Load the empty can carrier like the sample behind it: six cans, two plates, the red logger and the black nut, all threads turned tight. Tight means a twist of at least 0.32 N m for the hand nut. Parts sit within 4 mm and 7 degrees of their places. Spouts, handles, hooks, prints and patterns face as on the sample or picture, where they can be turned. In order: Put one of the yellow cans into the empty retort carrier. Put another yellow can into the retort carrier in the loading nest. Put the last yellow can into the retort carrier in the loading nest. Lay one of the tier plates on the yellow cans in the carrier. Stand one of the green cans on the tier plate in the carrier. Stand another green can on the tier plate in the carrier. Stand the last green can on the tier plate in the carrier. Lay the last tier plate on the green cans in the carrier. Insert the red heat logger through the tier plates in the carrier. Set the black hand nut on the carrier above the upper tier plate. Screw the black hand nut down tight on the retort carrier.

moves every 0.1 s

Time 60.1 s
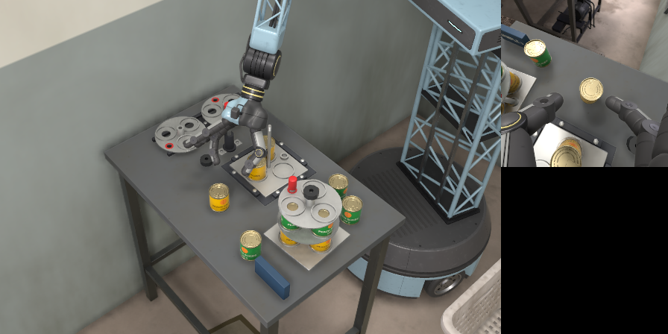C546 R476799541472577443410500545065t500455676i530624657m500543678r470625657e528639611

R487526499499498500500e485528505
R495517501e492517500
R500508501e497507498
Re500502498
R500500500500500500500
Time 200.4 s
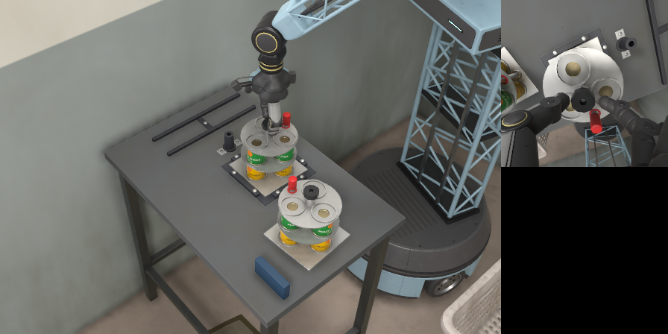C546 R502782567499600500470499595044t500465676i530624658m500532678r470623659e587636545

R500499500500456500500
R501499501500456500500
R501499500500456499500e489486515
R500500501501455499500
R500500499500455500500
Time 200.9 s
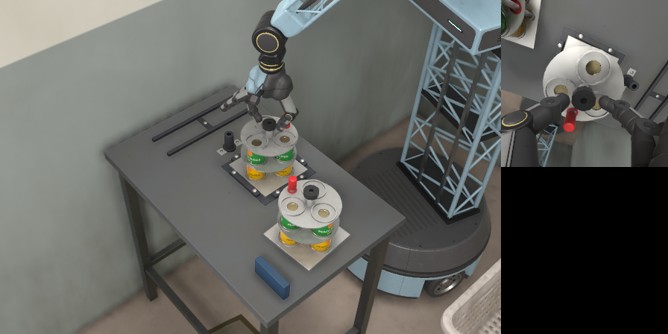C546 R503782567499600500409499541044t500465676i530624657m500532678r470623659e581629553

R500500500500454500500e487486518
R500499501500453500500
R500500500500452500500
R500500500500452500500e487489520
R500500501500451499500
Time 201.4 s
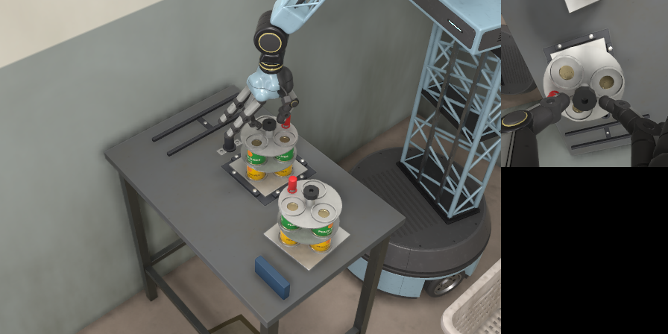C546 R503782567499600500411499455044t500465676i530624657m500532678r470623659e574621564

R500499500500450500500
R500499500500449500500
R500500500500449500500e485492521
R500501500500448500500
R500501500500447500500
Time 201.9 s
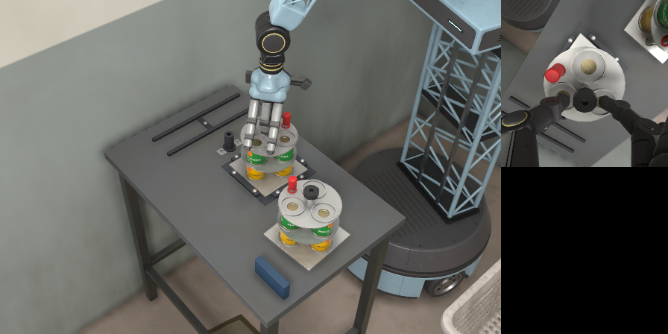C546 R503782567499600500487500401044t500465676i530624657m500532678r470623659e565616576

R499501501500447500500
R500501500500449500500e486497520
R500501499500467500500
R501500499500488500500
hold
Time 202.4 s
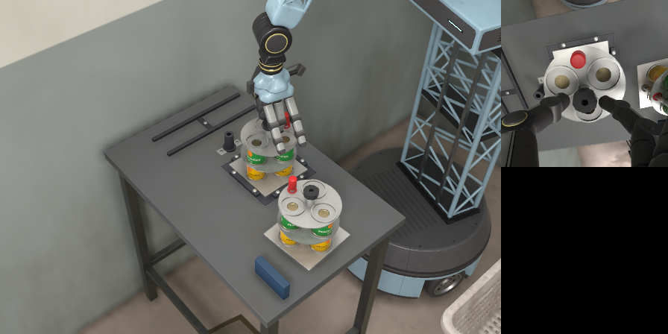C546 R503782567499600500545500411044t500465676i530624657m500532678r470623659e559614585

hold
R500500500500502500500t500501500m500499500r500502498
R500500500500504500500t500504500m500496500
R500500501500507500500
R500500501500511500500t500504500m500496500
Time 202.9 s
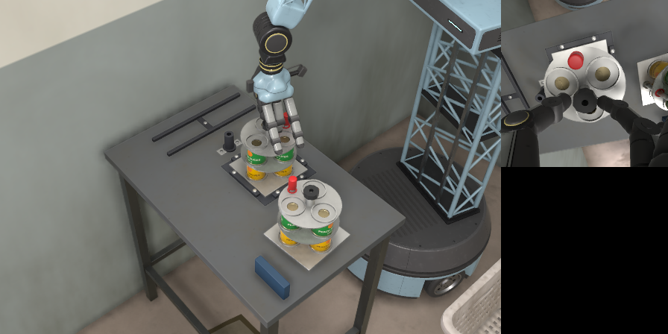C546 R503782567499600500538500407038t500468676i530624657m500529678r470622659e560614584

R500500500500525500500t500504500m500496500
R500500500500539500500t500504500m500501500
R500500500500545500500t500504500
R500500501501546500500t500507498i500498502m500488496r500501499e516508476
R500500501501547500500t500514495i500493506m500475491r500498502
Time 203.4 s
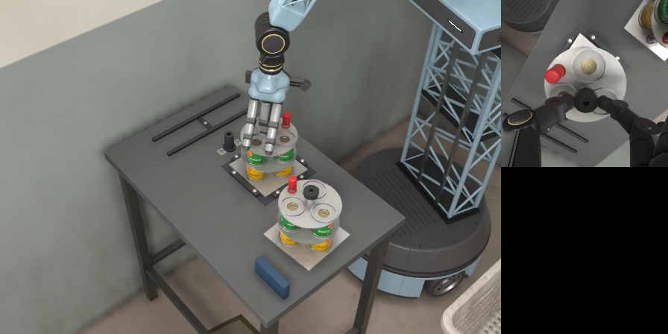C546 R503783567500600500465500406032t500473675i530624658m500528677r470621660e565617576

R500500500500547500500t500520492m500465486r500494505e516509475
R500499500500546500500t500520492i500492506r500492506
R500499501500546500500t500521492i500492506m500466486r500491506
R500499501500547501500i500492506r500494504
R500499501501547501500i500492505r500498501e516512477
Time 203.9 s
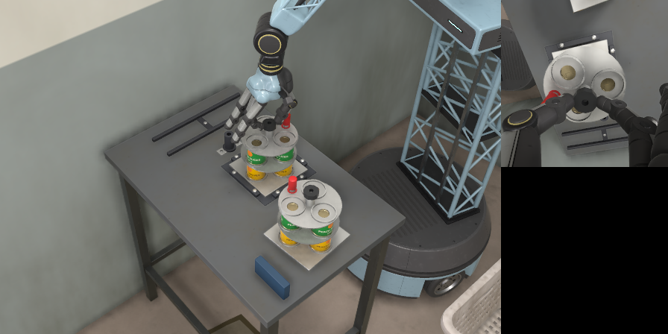C546 R503783567500600500406500466030t500473675i530612667m500527677r470606672e573622564

R499499501501547500500i500492505
R499499501500545500500i500492505r500503498e514514479
R500500500500482500500i500492505
R501500501i500492505
R500500502500474500500
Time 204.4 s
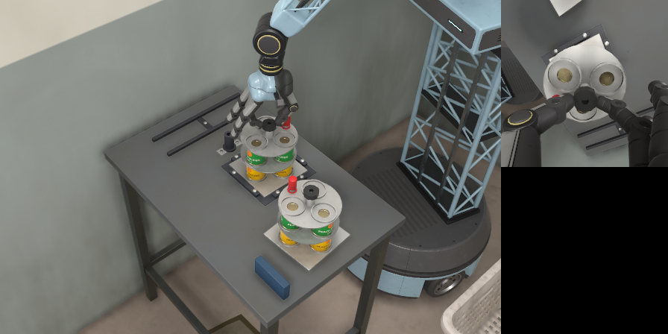C546 R503783567500600501403500477030t500473675i530600674m500526677r470604673e575624560

hold
hold
R501500499500507500500t500524491i500501499m500464484
R500499500500515500500t500526489i500501499m500461482
R500499500500518500500i500500499m500460481
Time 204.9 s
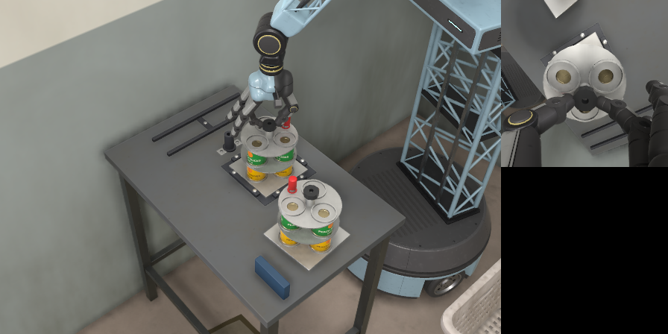C546 R503783567500600501401500490029t500474675i530599675m500526677r470604673e576624560

R500500500500519500500i500498500
R500500500500519500500i500497501
R499500500500518500500i500497501
R499500500500513500500
hold
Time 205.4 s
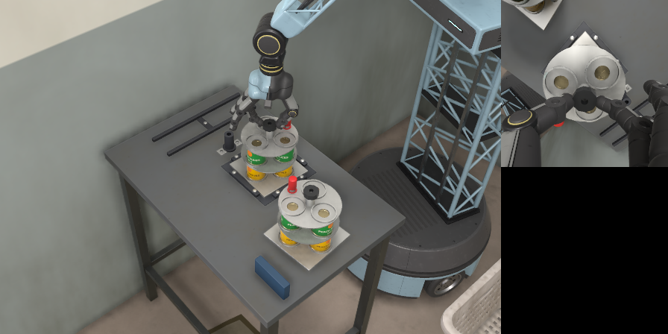C546 R503783567500600501401500515030t500473675i530595676m500526677r470605673e578626557

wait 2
R499499500t500522492m500467487r500503498
Rt500508497m500487496r500501499
R499498500t500499500m500499500r500501500
R499497500m500501500
R500494500r500502499e504499498
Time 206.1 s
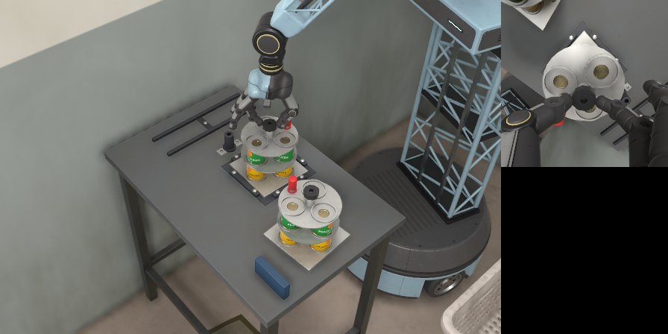C546 R503782567500600501401500517034t500470676i530595676m500527678r470604673e578626557

R500490500t500501500m500501500e506496499
R501484500500501500500t500499500i500502499m500502500r500501500e509491502
R502478502500502500500t500495500i500510495m500505500r500506496e512487503
R506474504500506500500t500494500i500516491m500505500r500512491e516484504
R510473506500510500500i500517490r500511492e519483503
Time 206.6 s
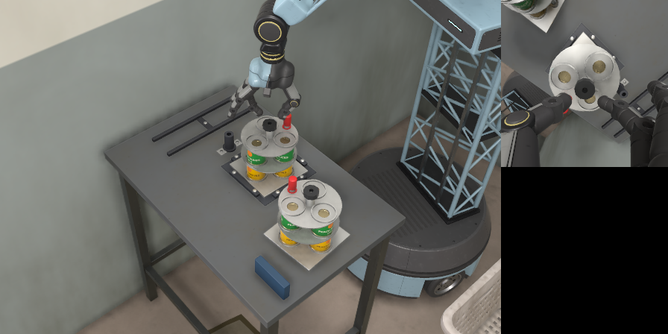C546 R504773568500600501402500521041t500467676i530603672m500531678r470608670e584620558

R514475508500514500500i500515490m500502500r500508494
R517477510500517499500i500512492r500513490
R519479511500518499500t500499500i500509494
R519480511501518500500i500507495
R517481510501517500500i500505496r500505496
